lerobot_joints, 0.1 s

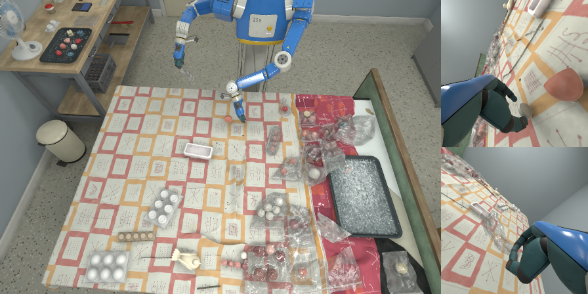R joints -45 44 41 137 52 -58 16, 326 -486 1023, 17 -4 -98, 96 -24 17, 0, tips 18 39 105, 19 51 109, 7 45 63. L joints 60 -5 -87 56 26 -92 91, 515 -78 799, -9 37 -93, -97 -24 0, 24, tips 15 -19 124, 15 -74 125, 6 -43 73. Torso joints 700. Base. Camera 1497 -142 2072, -51 -4 -86, -7 100 -1
{"right_j1.pos": -45.4, "right_j2.pos": 44.2, "right_j3.pos": 40.9, "right_j4.pos": 137.1, "right_j5.pos": 52.0, "right_j6.pos": -58.4, "right_j7.pos": 16.4, "right_grip.pos": 0, "right_thumb_x.pos": 18.1, "right_thumb_y.pos": 38.6, "right_thumb_z.pos": 105.4, "right_index_x.pos": 19.3, "right_index_y.pos": 50.9, "right_index_z.pos": 108.5, "right_middle_x.pos": 6.6, "right_middle_y.pos": 44.8, "right_middle_z.pos": 62.6, "left_j1.pos": 60.3, "left_j2.pos": -4.6, "left_j3.pos": -87.5, "left_j4.pos": 56.4, "left_j5.pos": 26.5, "left_j6.pos": -91.9, "left_j7.pos": 90.5, "left_grip.pos": 26, "left_thumb_x.pos": 15.3, "left_thumb_y.pos": -19.5, "left_thumb_z.pos": 123.7, "left_index_x.pos": 15.5, "left_index_y.pos": -74.4, "left_index_z.pos": 124.7, "left_middle_x.pos": 6.1, "left_middle_y.pos": -43.4, "left_middle_z.pos": 73.3, "t1.pos": 700.0, "forward.pos": 0.0, "left.pos": 0.0, "turn_left.pos": 0.0}

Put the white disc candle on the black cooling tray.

{"right_j1.pos": -45.5, "right_j2.pos": 44.2, "right_j3.pos": 40.9, "right_j4.pos": 137.1, "right_j5.pos": 52.1, "right_j6.pos": -58.3, "right_j7.pos": 16.3, "right_grip.pos": 0, "right_thumb_x.pos": 20.4, "right_thumb_y.pos": 56.7, "right_thumb_z.pos": 93.7, "right_index_x.pos": 23.3, "right_index_y.pos": 32.7, "right_index_z.pos": 94.1, "right_middle_x.pos": 6.6, "right_middle_y.pos": 44.6, "right_middle_z.pos": 62.8, "left_j1.pos": 59.0, "left_j2.pos": -5.8, "left_j3.pos": -87.9, "left_j4.pos": 53.2, "left_j5.pos": 25.8, "left_j6.pos": -90.3, "left_j7.pos": 90.9, "left_grip.pos": 32, "left_thumb_x.pos": 15.2, "left_thumb_y.pos": -15.5, "left_thumb_z.pos": 123.9, "left_index_x.pos": 15.5, "left_index_y.pos": -78.1, "left_index_z.pos": 124.9, "left_middle_x.pos": 6.1, "left_middle_y.pos": -43.4, "left_middle_z.pos": 75.1, "t1.pos": 700.0, "forward.pos": 0.1, "left.pos": 0.0, "turn_left.pos": 0.0}
